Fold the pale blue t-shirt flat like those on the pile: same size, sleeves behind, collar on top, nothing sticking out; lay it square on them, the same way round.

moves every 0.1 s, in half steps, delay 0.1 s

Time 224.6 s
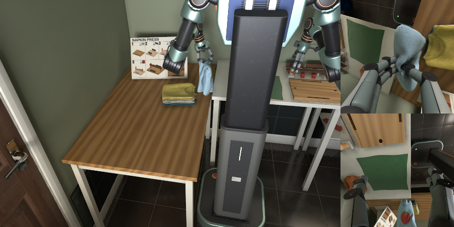C537 R669673589483598511472506404126t500425646i512574647m488574646e678639506 L550677614534594500406534500000t500513645i512496647m488499646e500640543

L498522500
L496520502
L496520500
L496518500
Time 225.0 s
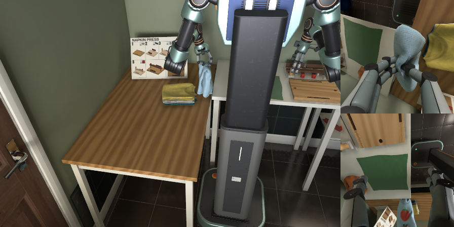C537 R669673589483598511472506404126t500425646i512574647m488574646e677639506 L549681615534594500406534500000t500513645i512496647m488499646e501641542

L496518500
L492516499
L488516499
L482514498
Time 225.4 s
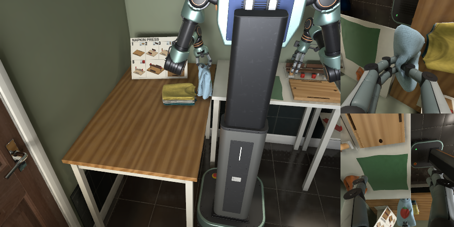C537 R669673589483598511472506404126t500425646i512574647m488574646e678639506 L548685615534594500406534500000t500513645i512496647m488499646e501641541

L480514498
L480510498
L478508498
L478504498
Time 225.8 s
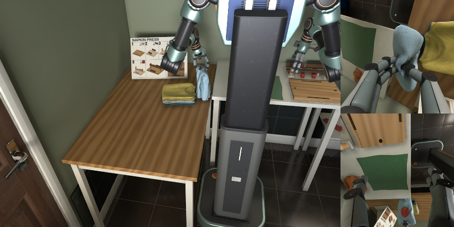C537 R669673589483598511472506404126t500425646i512574647m488574646e678639506 L544688615534594500406534500000t500513645i512496647m488499646e496638541

L478504498
L480502496
L478502496500500498500
L478500498
